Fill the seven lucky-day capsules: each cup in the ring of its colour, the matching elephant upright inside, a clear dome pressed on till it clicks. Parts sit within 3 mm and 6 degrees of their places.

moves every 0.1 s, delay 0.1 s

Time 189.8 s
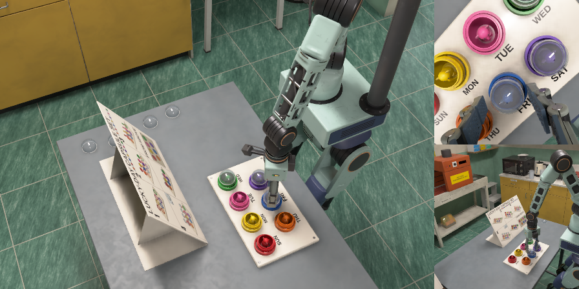C552 R536820463500600500509500600060e565670488

R475480529500500500508
R468489537
R466497541e483497513
R465502541
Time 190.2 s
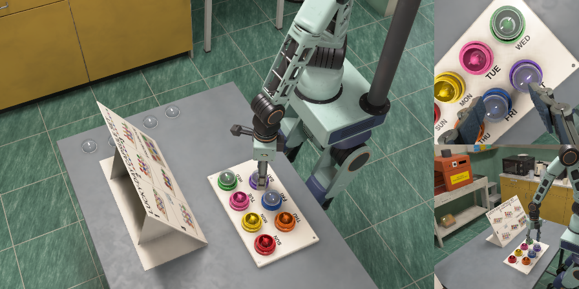C552 R523813479500600499509501600068e560666498

R466503541
R465503541
R464502541
R465501541
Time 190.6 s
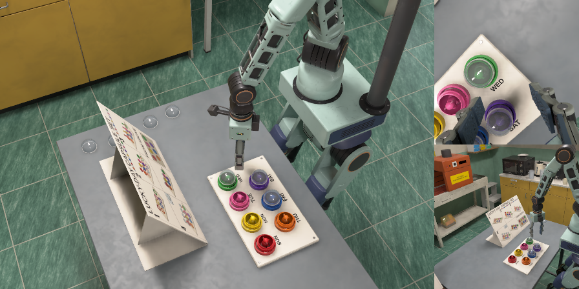C552 R510814495501600499509501600068e548666503

R465501541
R464502542
R464503542
R465504541
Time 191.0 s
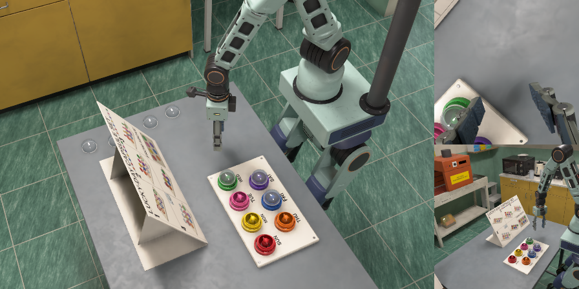C552 R494814514501600500509500600068e536669509

R464506541500500501500
R465508540
R465508541
R465508541
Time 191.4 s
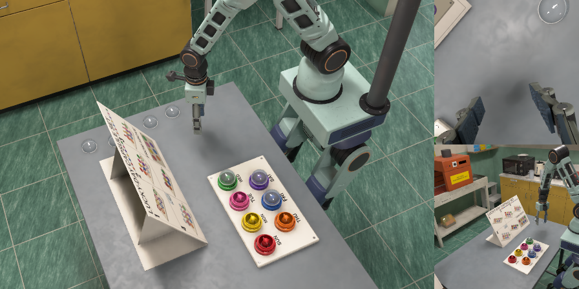C552 R477818535500600499509500600068e523675516

R465508541e472519514
R467506539
R470504535
R476502528
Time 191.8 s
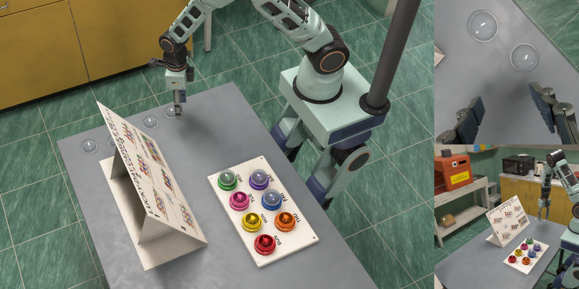C552 R464820550501600500509500600068e511683523

R482500520
R490499511
hold
hold
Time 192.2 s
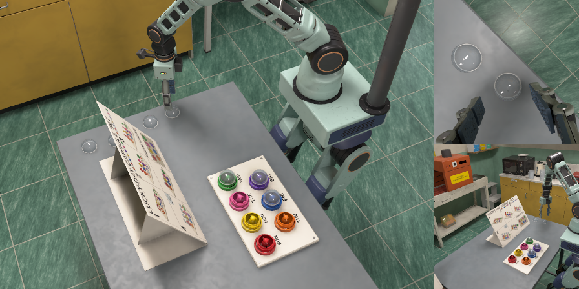C552 R458820558500600500509500600068e508686526

hold
R501513500
R502525500
R501526500
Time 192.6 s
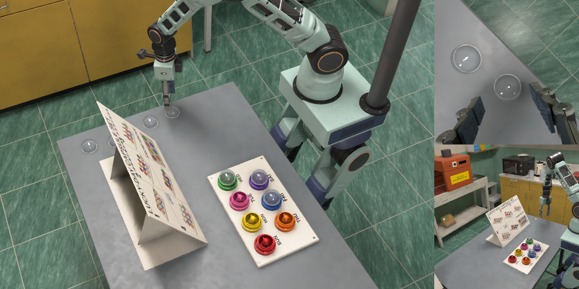C552 R458824558500600500509500600068e506689527

R501521500
R500514500
R500508500
R500503500
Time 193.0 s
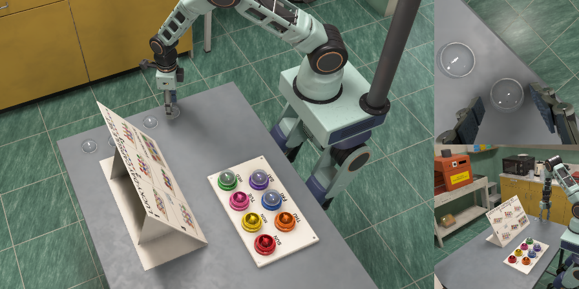C552 R458832558500600500509500600068e503693528

hold
hold
R500500500500500500467
hold
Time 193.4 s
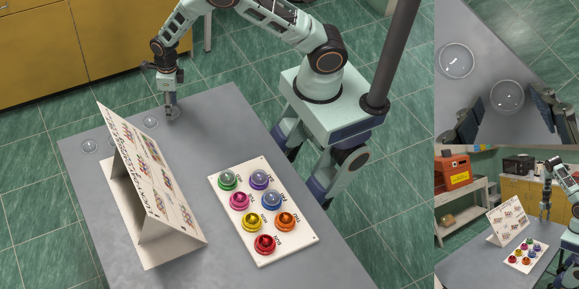C552 R458833558500600500509500600066e502693529

hold
hold
hold
hold
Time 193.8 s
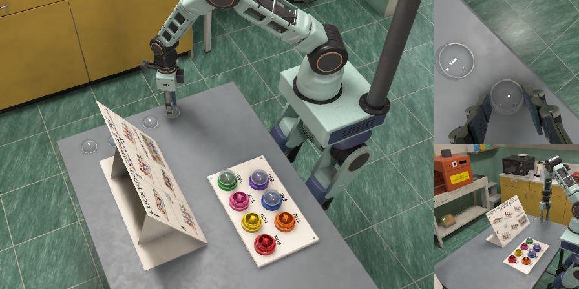C552 R458833558500600500509500600045e502693529

hold
hold
R500488500
R502475498
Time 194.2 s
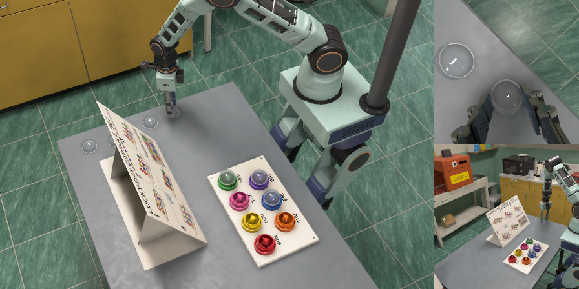C552 R458829558500600500509500600043e504691528

R510468487
R518468475
R525474466
R530481461
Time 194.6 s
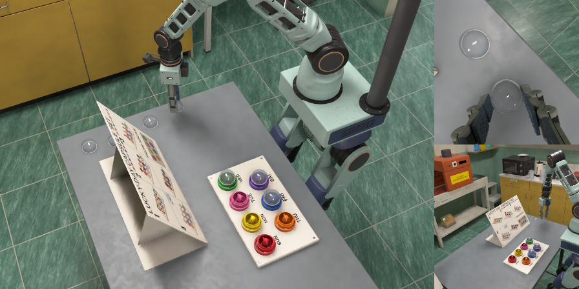C552 R465817548499600500509500600043e516680522

R532487459e529481478
R532490458e529484479
R533493457
R533495458
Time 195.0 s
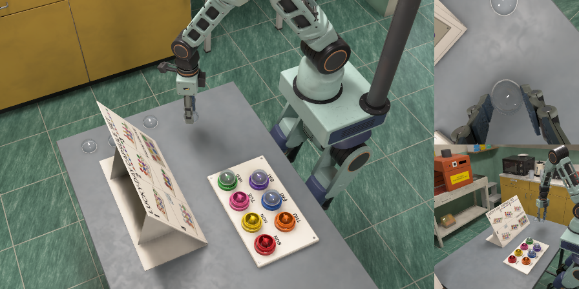C552 R479813529499600500509500600043e529672513

R533496457
R534498457
R534499458
R534499459
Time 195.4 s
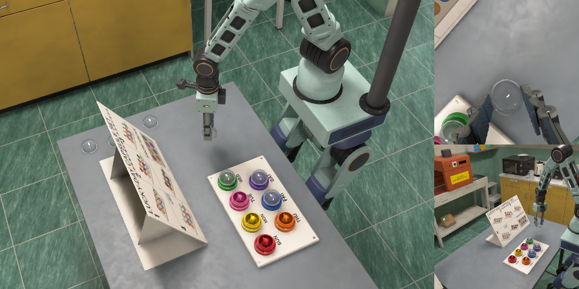C552 R494812510499600500509500600043e541667507

R534498458
R534498458
R533498458500500499500
R533497458
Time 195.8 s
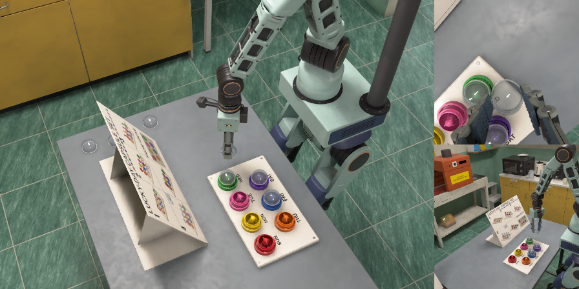C552 R509811491499600500509500600043e552665503

R534496458
R534495459
R534496458e524500490
R533497458e522502487
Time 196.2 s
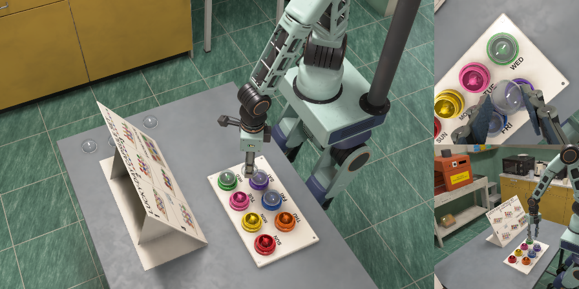C552 R524809472500600500509500600043e563665498

R533500457500500500500e519504485
R533503458e516507483
R531507462e514509481
R528510465e513510480
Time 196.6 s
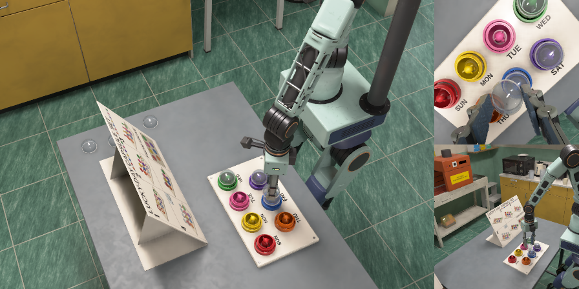C552 R540811452499600501509499600043e571668490

R522510473
R516509481
R507505490
hold
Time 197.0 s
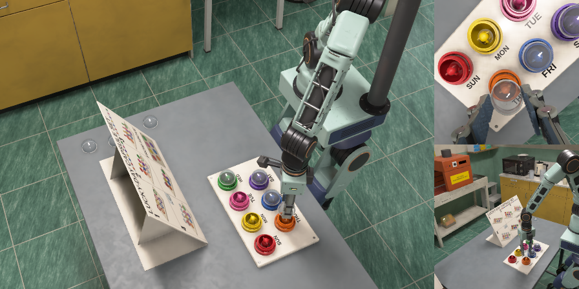C552 R546814445499600501509499600043e575671484

R500499500
hold
R500501500
R500509500
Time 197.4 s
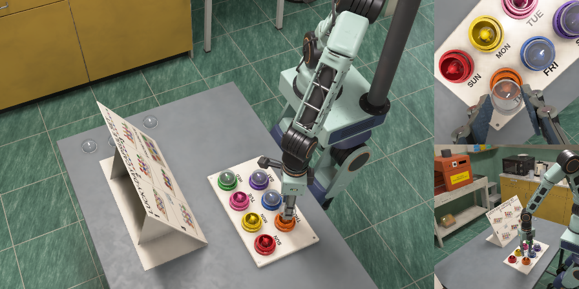C552 R546814445500600500509500600043e575671484

R500516500
R500517499
R500515499
R500511500
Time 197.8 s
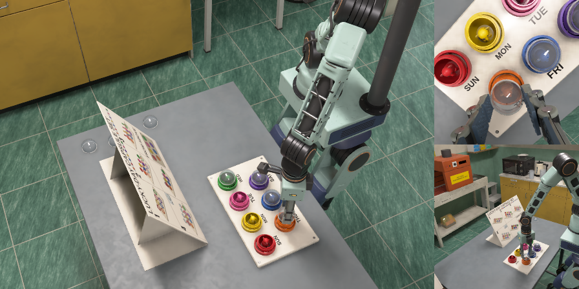C552 R546821444500600500509500600045e573675479

R500508500
R501509502
R501511502
R501510502
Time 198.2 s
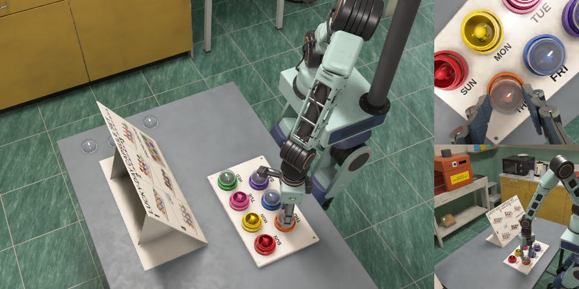C552 R546824445500600500509500600047e571677477

R501513502
R501513503
hold
hold
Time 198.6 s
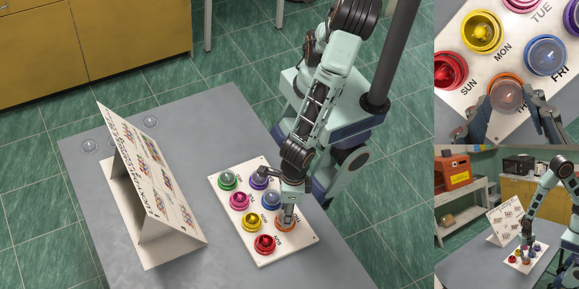C552 R546824445500600499509501600047e571677477

R502515503
R502517503
hold
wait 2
R501507501
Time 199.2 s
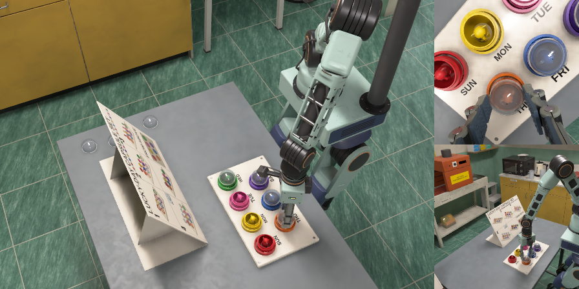C552 R546825445499600499509501600048e571677476

R500500500
R500498500
R500498500500499500500
R500498499500496500500
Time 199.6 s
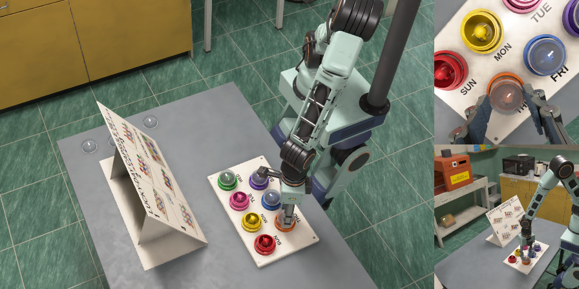C552 R546824445500600500508500600048e572677477

R500499499500494500500
R500500499500495500500
R499501500500498500512
hold
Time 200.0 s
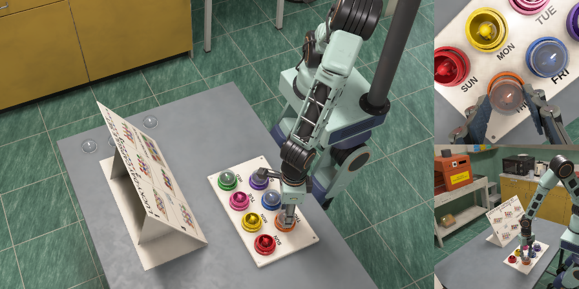C552 R546824444500600500501500600051e571677477

R500501500
hold
R500498500
R500488500
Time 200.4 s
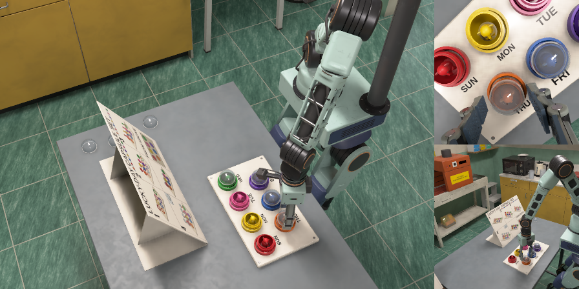C552 R546824444500600500502500600060e571676477

R497478503
R485476515
R473480527500500500508
R465488534500501499500
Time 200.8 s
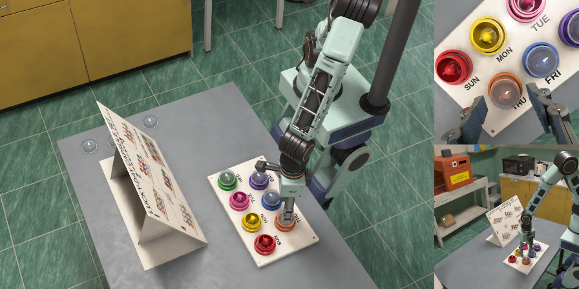C552 R541815449499600500501500600060e570670487

R462495537
R461500537
R460502537
R461503537501501501500
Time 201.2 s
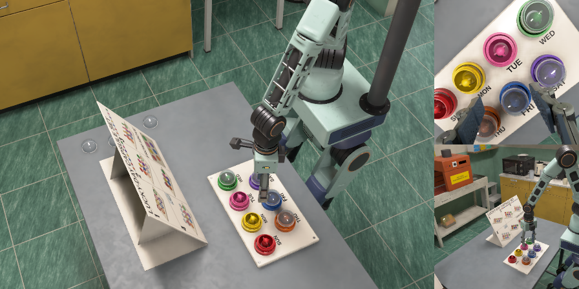C552 R522813467501600499502501600068e559668493

R461502537
R460502537500501500500e477503507
R460502536500501500500e477504506
R460501537e475504508
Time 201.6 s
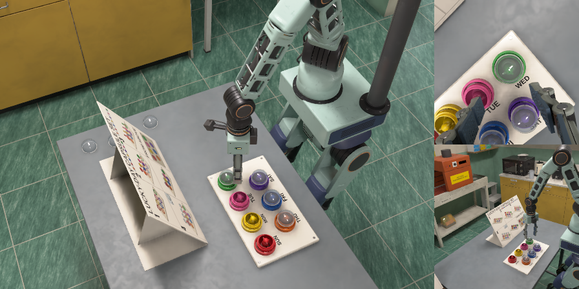C552 R507814482501600499504501600068e548669497

R461500536501501501500
R461501536
R461502536500501501500
R460502538500501500500
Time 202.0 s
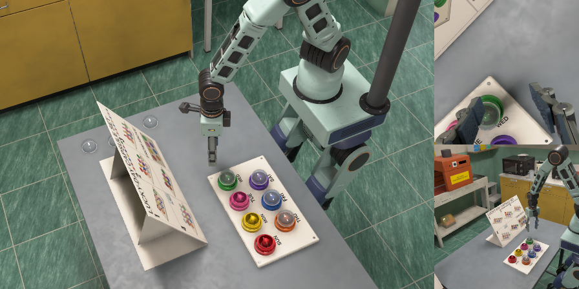C552 R487814500500600500505500600068e536671502

R460502538500501500500
R461503537
R461504537501501501500
R461505537501502501500
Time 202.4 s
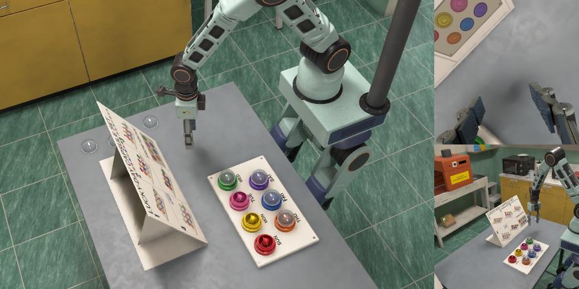C552 R472815516501600500506500600068e523677508

R461505536
R460505537500501501500
R461506536
R462507533e475522513
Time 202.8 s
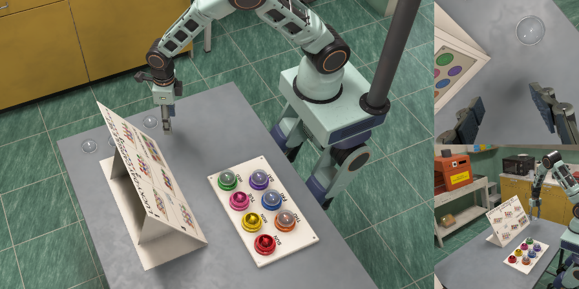C552 R455817532501600500508500600068e511685516

R465506529
R471505524500501501500
R479503517
R489502508
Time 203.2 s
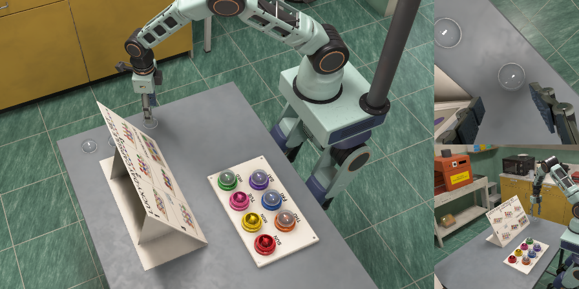C552 R441820544501600500509500600068e502694521

hold
hold
hold
R502512501
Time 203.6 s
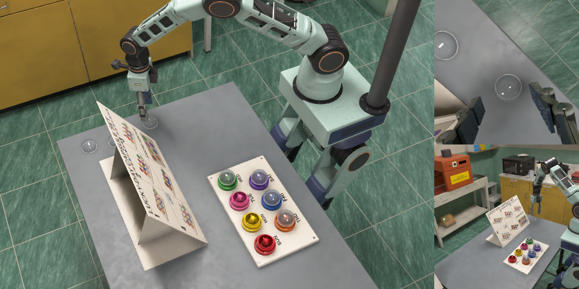C552 R439820545500600500509500600068e502694521

R503524501
R503526500
R501521500
R500514500
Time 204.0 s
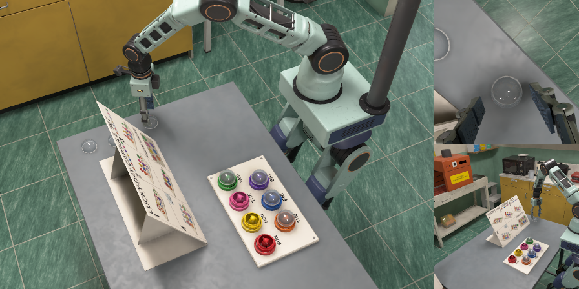C552 R440830546500600500509500600068e498699522

R500508500
R500503500
hold
R500500500500500500467
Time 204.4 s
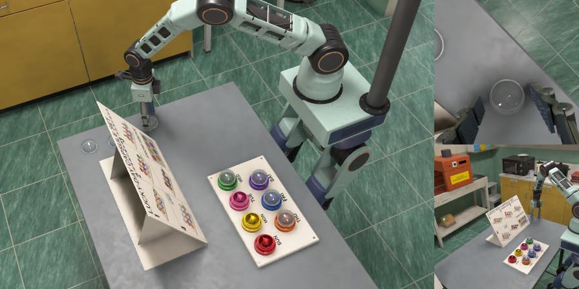C552 R440832546500600500509500600068e497701522

hold
hold
hold
hold
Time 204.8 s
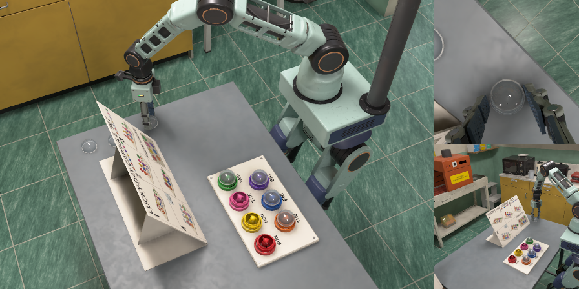C552 R440832546500600500509500600046e497701522

hold
hold
hold
R500488500
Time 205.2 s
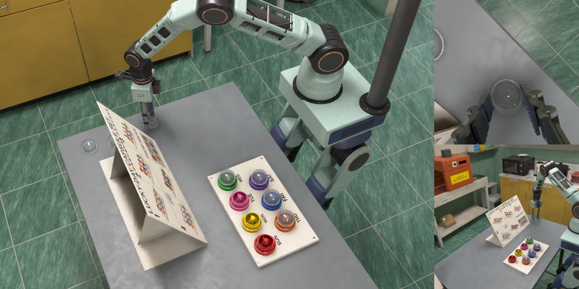C552 R440832546500600500509500600043e497701522

R502475498
R510468487
R519469475
R526474466
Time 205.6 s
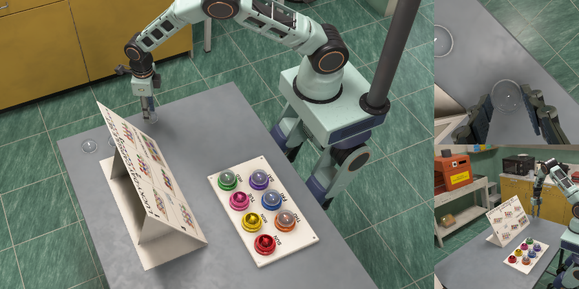C552 R443822542499600500509500600043e505690519

R530481462
R531486459e528480476
R532489458
R533492457
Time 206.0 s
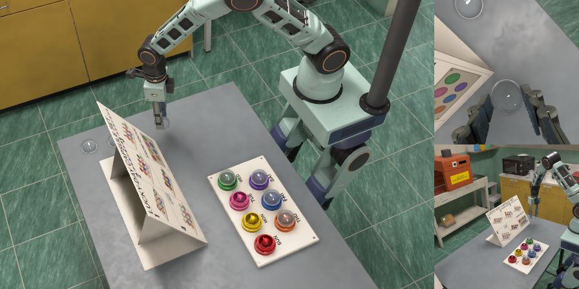C552 R456814524499600500509500600043e518680509

R533495458
R534497458
R534498458
R533498459
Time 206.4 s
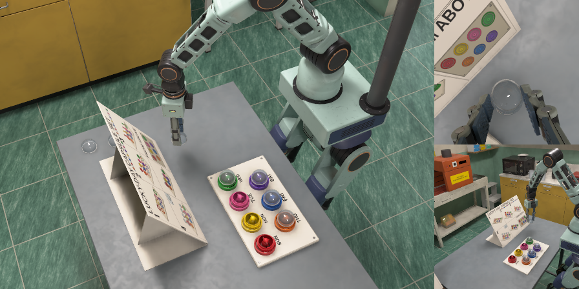C552 R473811503499600500509500600043e530675502

R534499459
R534498458
R535498458
R534497459
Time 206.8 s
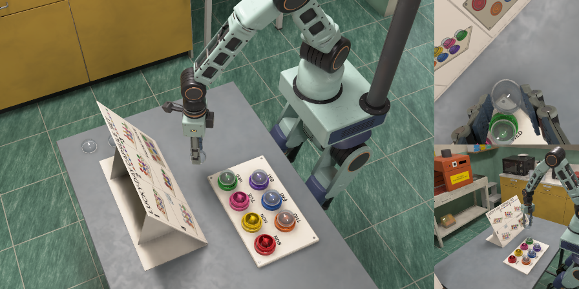C552 R486811487499600500509500600043e541672496

R534496460501499499500
R535495459
R535496459500500500500e526499488
R535499460e524501487
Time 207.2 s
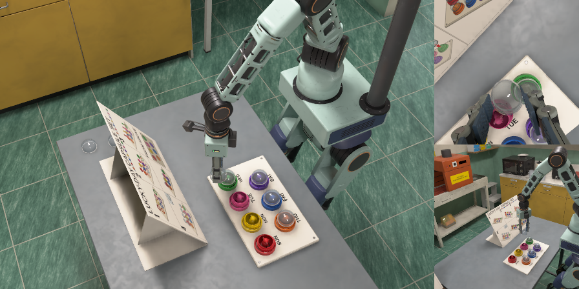C552 R501809468500600501508499600043e552671491

R535502460e520502486
R533506462e516505485
R529509466e513507484
R522510474
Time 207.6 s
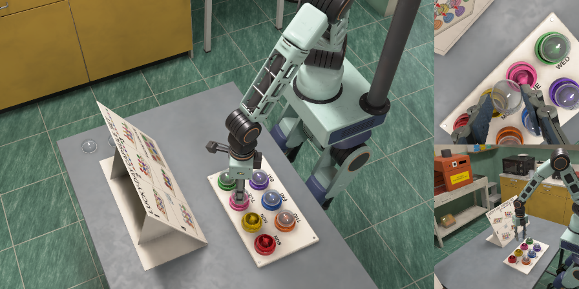C552 R516811451500600501508499600043e560673484

R516509481
R509505490
hold
hold
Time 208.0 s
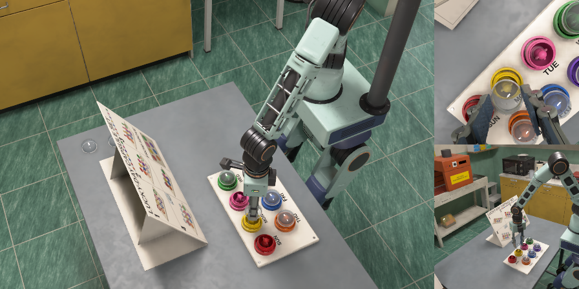C552 R522814444500600500508500600043e562675480

R499500500
R499502500
R499510501
R499518501
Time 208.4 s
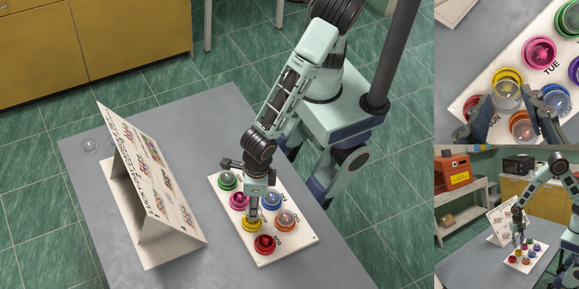C552 R521814444500600500508500600043e561676479

R499519501
R499515500
R500511500
R500509501
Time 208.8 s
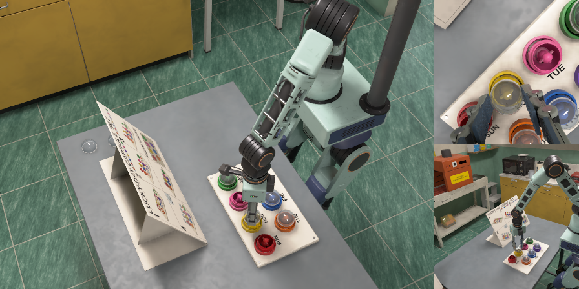C552 R521822444500600500508500600045e558679475

R501510502
R501512502
R502514502
R502516502
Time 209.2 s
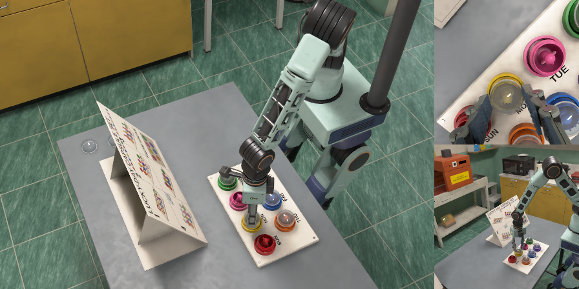C552 R521824445500600499508501600046e557680475

R502517502
hold
hold
R501508501
R501501500
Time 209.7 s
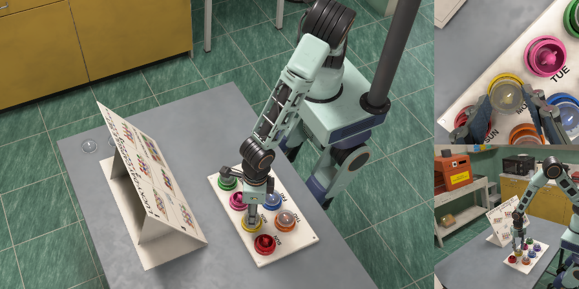C552 R521824445500600499508501600047e557680475

R500499499
R500498499
R500498500500496500500
R500499500500491500500
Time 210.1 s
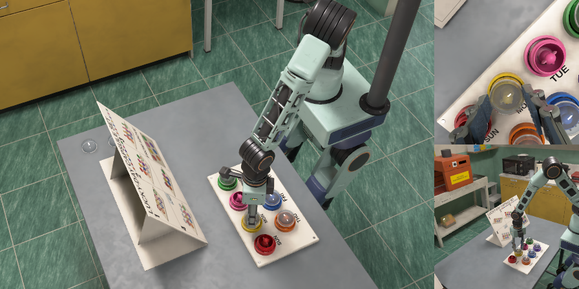C552 R521824444500600500506500600047e558680475

R500500500500490500500
R499500499500491500500
R500500500500494500500
R500501500500498500513
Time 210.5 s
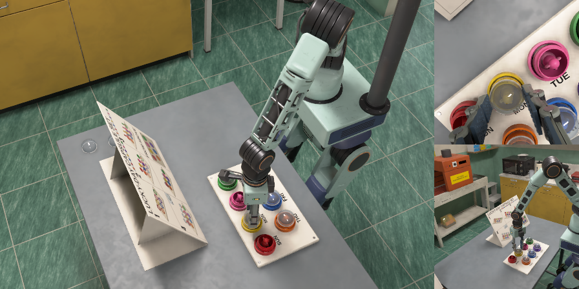C552 R521824444500600500494500600047e556680476

hold
hold
hold
R500498500
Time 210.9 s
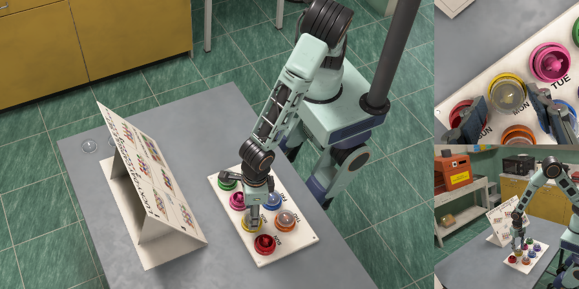C552 R521824444500600500493500600060e556680475

R499488501500499500500
R497478504500498500500
R487476516500496500500
R474479528500493501508
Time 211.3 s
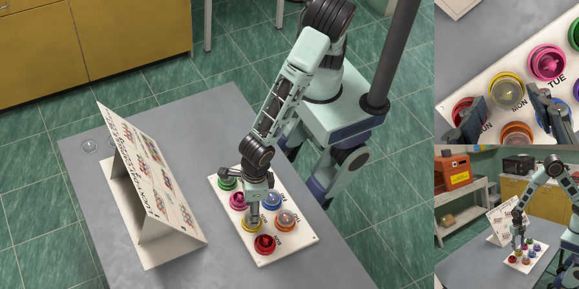C552 R520817446500600500490500600060e557675482

R467487537500490501500
R465494540500488500500
R465498541500487501500
R465499541500486501500
